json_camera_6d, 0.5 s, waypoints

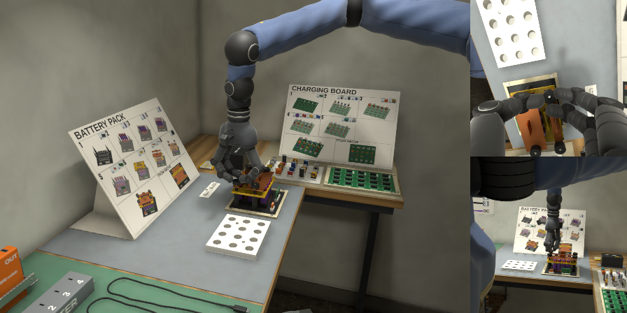R 7 68 1041, -1 94 35, -85 -20 50, 8, tips 0 -18 159, 15 18 160, -15 6 158. Base. Camera 1320, 1 -94 -35
{"arm": {"position": [0.007, 0.068, 1.041], "rotation": [-0.534, 0.289, -0.794, -0.845, -0.197, 0.497], "gripper": 0.008, "thumb": [0.000, -0.018, 0.159], "index": [0.015, 0.018, 0.160], "middle": [-0.015, 0.006, 0.158]}, "base": [0.000, 0.000, 0.000]}

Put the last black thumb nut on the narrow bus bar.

{"arm": {"position": [0.007, 0.068, 1.043], "rotation": [-0.298, 0.335, -0.894, -0.954, -0.126, 0.270], "gripper": 0.009, "thumb": [0.000, -0.020, 0.159], "index": [0.015, 0.019, 0.160], "middle": [-0.015, 0.007, 0.158]}, "base": [0.000, 0.000, 0.000]}
